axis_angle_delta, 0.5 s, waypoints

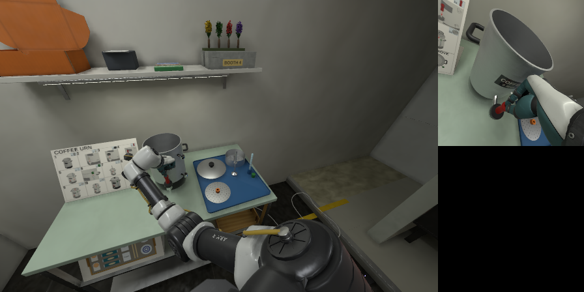R 618 -260 202, 2 0 -100, 59 -81 1, 0, tips 11 38 125, 18 47 124, 6 44 69, -10 41 61, -22 40 55. Base. Head -46 35. Camera 54 -63 748, 56 -59 -57, -72 -69 1

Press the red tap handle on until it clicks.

position: -0.6 0.2 -0.5; rotation: 0.04 0.99 0.14 1.0; thumb: 0.4 0.4 -0.1; index: -0.1 0.3 0.1; middle: 0.0 -0.1 0.4; ring: 0.0 -0.1 0.3; little: 0.1 0.0 0.3
base: 0.0 0.0 0.0
head: 0.1 0.0
